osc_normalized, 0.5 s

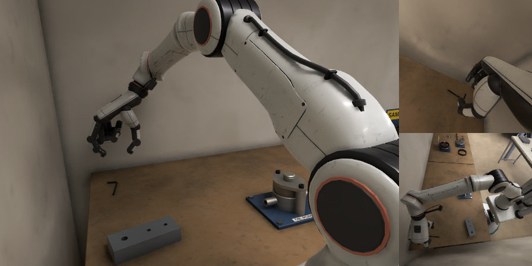R 759 140 127, -7 2 -100, 26 97 0, 37, tips 21 26 166, 21 107 167, 9 62 105, -14 57 94, -30 55 85. Base. Camera -76 288 399, 85 -45 -26, -47 -88 -3

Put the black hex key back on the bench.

done
